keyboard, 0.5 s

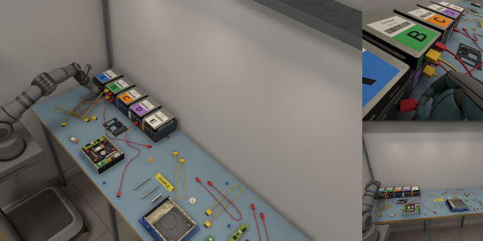R -384 1169 1320, 12 87 48, 72 25 -65, 0, tips 14 32 90, 16 42 92, 6 38 53. Base. Camera 1203, 7 72 70, 99 -10 0

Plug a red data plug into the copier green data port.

> a5 s6
